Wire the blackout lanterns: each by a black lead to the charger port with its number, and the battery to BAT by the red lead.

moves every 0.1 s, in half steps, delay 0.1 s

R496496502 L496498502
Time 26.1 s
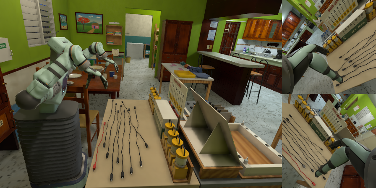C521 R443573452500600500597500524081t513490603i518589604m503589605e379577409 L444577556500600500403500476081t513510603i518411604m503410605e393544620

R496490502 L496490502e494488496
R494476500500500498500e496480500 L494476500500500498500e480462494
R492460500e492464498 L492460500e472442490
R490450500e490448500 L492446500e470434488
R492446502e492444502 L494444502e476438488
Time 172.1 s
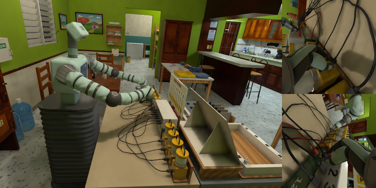C521 R532638532542591504491500600002t514529605i514550605m506538552e464592459 L526657600541589519491483598002t514471605i514450606m505462553e439599630

L504498500
R504500496 L504498500
hold
hold
R504500496t501513496i502488496m500500501 L502500500t501487495i501513495
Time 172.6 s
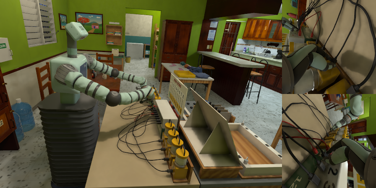C521 R533638532542591504491500600002t514529605i514550605m506538552e464592460 L526656601541589520491482598002t514471605i514450606m505462553e439599630

R506500497t501520492i503481491 L506502501t502480491i503520491m500500501
R510502497t502523490i504477489 L510500501t503476489i504523489
R516502497t501523490i503476489 L514500503
R520502496i504477489 L518500506t501478490
R520502496m500500499 L520502506m500500499
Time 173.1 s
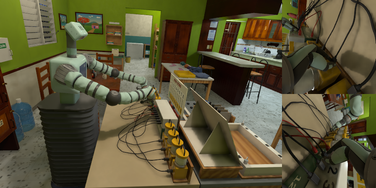C521 R534638532542591504491500600001t515530604i514550605m506537553e465592462 L528656601541589519492483598000t516469604i513450605m505462553e441598627

R516502497
hold
hold
R498502498 L498500498
R488500499t498522490 L488498495t498479491i505524489
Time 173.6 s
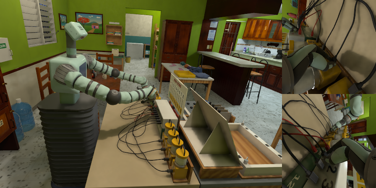C521 R534638532542591504491500600001t515530604i513550605m506537552e465592462 L528656601541589519492483598001t516469604i513450605m505462552e441598627

R488500499 L488498495
R490498499
hold
hold
Rt500517493i503481492 Lt500482493i503518492
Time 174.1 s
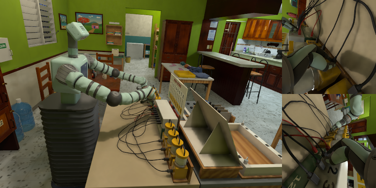C521 R534638532542591504492500600001t514530604i513550605m506537552e465592460 L527657600541589520491482598001t514470604i513451605m505462552e440599629

R496496500t500506498i501493498 L496496498t500494498i501506498
Rt500499500i499500500 Lt500501500i499500500
Rt500499500i494502500 Lt500501500i496499500
Rt501499500i498502500 Lt501502500i499498500
R498496498t501499500i499503500 L498494498t501502500i499498500
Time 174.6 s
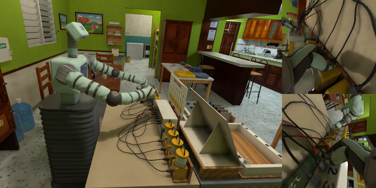C521 R534638532542591504491500600004t513528605i514552606m506537552e464592460 L527657600541589520491482598005t513473605i514449606m505462552e440599629

R490486497t500494500i498506500m500500502 L490484497t501505499i499494499m500500501
R478472494t500494500m500499505 L478472494t500505500m500500502
R460460480i499503500m500499507 L460452494498498500500t499504500i500496500m500500505
R443452465500504500500t500498500m500499506 L442436497496496500500m500501507
R431454444500506500500 L425436505496494500500m500501506
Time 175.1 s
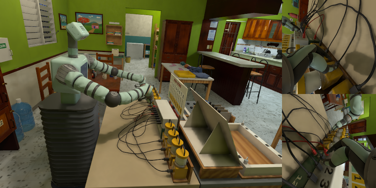C521 R526630528543590503493500600012t513522605i513557606m506536559e463589449 L520647600541589519489483598013t514478604i513443605m505463557e433595639

R425464423502508500500t499499500i500501499m499501503 L417444513494492499500t499503500i500498500m500500503
R426476409502510502500t499493500i500506499m499500502 L416460517492490499500t499508500i499492500m500500502
R428484403500510504500t499488500i500512500 L420470521492490499500t500513500i500487500m500500502
R431486401500510502500t500487500i500512500m500500501 L422472523492492499500t500512500i500489500m500500502
R433484402500508502500m500500501 L421470525492490501500t500508500m500500502
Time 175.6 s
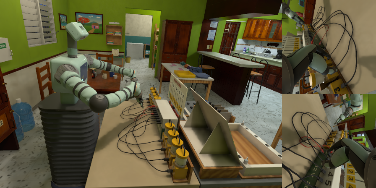C521 R506624504543590499502500600026t512512605i513567606m505536561e448584421 L497637604541589518481489598028t513488605i513432606m505463561e414588656

R432478404500508502500i500504500 L419462525494490501500
R430474405500510502500 L420452523494492499500
R430468407500510502500 L420442521492492499500
R428464409500510502500 L420434521492490499500
R428464411500508502500 L420432521494490499500
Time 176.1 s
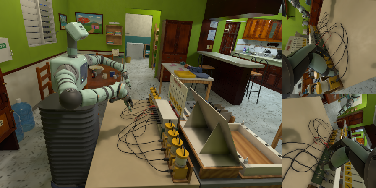C521 R488617479543590496511499599033t513508605i513571605m505536562e423566401 L476623611541590516471496596033t513492604i513430606m505463562e393569665

R431470414500508502500 L422436519494492499500
R443488425500508502500 L434458514494494501500
R457506440500506502500 L451482512496494502500
R479516462 L473502510
R494518481498502500500 L491512505
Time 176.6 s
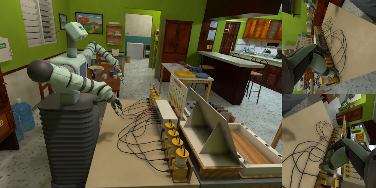C521 R474615461542591494517499599033t513508605i513571605m505536562e404540401 L460615614540590515466499594033t513492604i513430606m505463562e381538660

R499510494 L500510502498500500500
R498500500
hold
hold
hold
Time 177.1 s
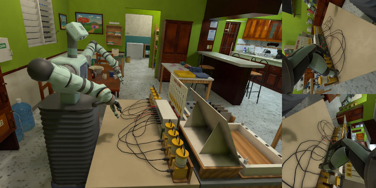C521 R474617460542590493517500599033t513508605i513571605m505536562e404540401 L460617614540591514466500594033t513492604i513430606m505463562e381539661

hold
hold
hold
hold
hold
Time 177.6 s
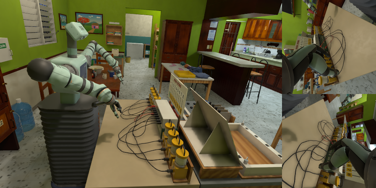C521 R474617460542590493517500599033t513508605i513571605m505536562e404540401 L460617614540591514466500594033t513492604i513430606m505463562e381539661

hold
hold
hold
hold
hold
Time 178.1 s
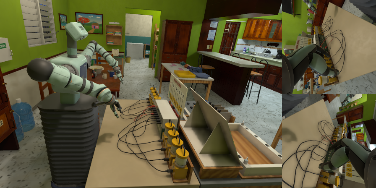C521 R474617460542590493517500599033t513508605i513571605m505536562e404540401 L460617614540591514466500594033t513492604i513430606m505463562e381539661

done
